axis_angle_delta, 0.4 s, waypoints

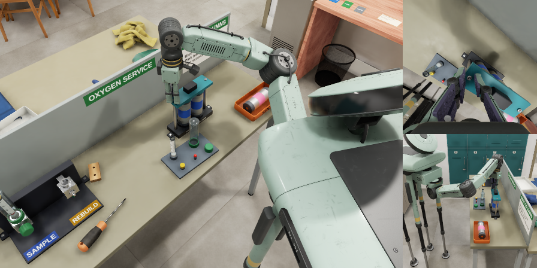R 618 299 194, 0 0 -100, 93 -37 0, 18. Base. Camera -168 407 961, 61 -16 -78, -23 -97 3

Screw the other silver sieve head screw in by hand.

position: 0.0 0.1 0.0; rotation: 0.00 0.00 1.00 53.4
base: 0.0 0.0 0.0
